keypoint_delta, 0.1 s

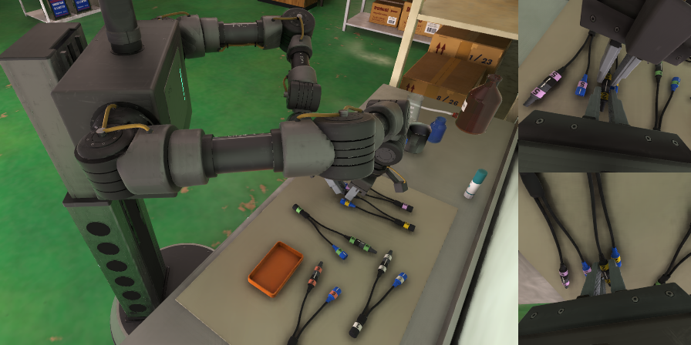R 259 688 669, -19 96 19, -52 7 -85, 16. L 227 686 691, 56 71 -42, -52 -9 -85, 15. Base. Camera 721, 0 67 74, 100 0 0

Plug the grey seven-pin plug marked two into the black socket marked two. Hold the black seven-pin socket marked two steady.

R504499504492502486509499514 L503500505506502512491499488 B500500500
